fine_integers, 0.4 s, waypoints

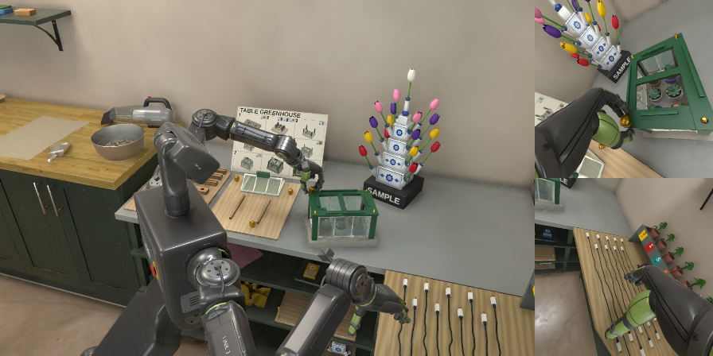R 333 -419 254, 0 0 -100, 100 0 0, 96, tips 15 -12 123, 21 106 124, 4 106 125, -13 107 122, -28 104 102. L 569 230 164, 1 0 -100, -100 -3 -1, 30, tips 15 -25 124, 24 -69 125, 6 -70 125, -10 -40 65, -22 -39 59. Base. Camera -181 -924 1065, 38 76 -53, 89 -45 -1
33305,-41881,25419,-22202,-22207,22,9600,1495,-1205,12306,2111,10566,12424,395,10633,12532,-1254,10669,12162,-2815,10436,10222,56932,22973,16413,-22495,21823,-32,2953,1530,-2462,12404,2389,-6876,12539,599,-6953,12502,-970,-4030,6543,-2161,-3926,5856,0,0,0

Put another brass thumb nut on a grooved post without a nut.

33309,-41896,25411,-22196,-22202,19,9600,1492,-1200,12307,2112,10562,12425,393,10631,12533,-1256,10666,12164,-2816,10434,10224,56353,23259,19288,-22211,22118,-1,3037,1596,-2399,12406,2368,-6948,12549,623,-6966,12521,-977,-4008,6551,-2156,-3951,5942,1,1,1
